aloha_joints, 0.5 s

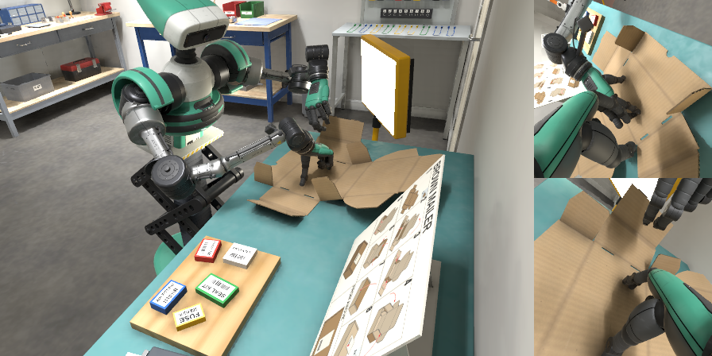R joints 70 29 -55 91 80 -70 -29, 541 1 13, 5 6 -100, 20 98 7, 96, tips 14 -18 119, 23 106 124, 6 106 125, -10 40 66, -21 39 60. L joints 73 45 -42 113 79 -88 -40, 508 123 124, 37 17 -91, -4 99 17, 28, tips 15 -25 124, 24 -68 125, 6 -68 125, -10 -40 63, -21 -40 57. Torso joints 188. Base. Camera 972 -897 616, -48 70 -53, 84 54 -5
[1.273, 0.779, -0.732, 1.970, 1.386, -1.538, -0.703, 0.29, 0.015, -0.025, 0.124, 0.024, -0.068, 0.125, 0.006, -0.068, 0.125, -0.010, -0.040, 0.063, -0.021, -0.040, 0.057, 1.222, 0.504, -0.962, 1.596, 1.397, -1.228, -0.514, 1.00, 0.014, -0.018, 0.119, 0.023, 0.106, 0.124, 0.006, 0.106, 0.125, -0.010, 0.040, 0.066, -0.021, 0.039, 0.060, 0.188, 0.000, 0.000, 0.000]

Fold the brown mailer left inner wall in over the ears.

[1.138, 0.928, -0.717, 2.238, 1.459, -1.528, -0.537, 0.29, 0.014, -0.024, 0.124, 0.024, -0.068, 0.125, 0.007, -0.068, 0.125, -0.010, -0.040, 0.065, -0.021, -0.039, 0.059, 1.221, 0.493, -0.986, 1.561, 1.377, -1.241, -0.512, 0.98, 0.016, -0.015, 0.120, 0.023, 0.106, 0.124, 0.003, 0.089, 0.128, -0.010, 0.040, 0.066, -0.021, 0.039, 0.060, 0.187, 0.000, 0.000, 0.000]
